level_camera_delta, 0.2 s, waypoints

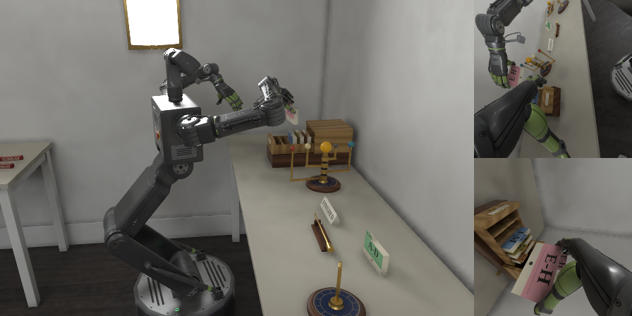R 260 486 1851, 75 66 5, -8 1 100, 96, tips 15 -23 118, 21 112 120, 4 110 124, -12 107 121, -29 104 102. L -58 519 1984, 15 98 15, -60 -3 80, 96, tips 15 37 107, 21 -130 106, 4 -130 108, -13 -131 104, -30 -124 84. Base. Camera 803, -1 37 93, 100 1 0

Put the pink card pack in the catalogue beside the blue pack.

R480529550500500500500t497510503i498490504m501488502 L500500500500500500500t500500500i500500500m500501500r500501499l500500499
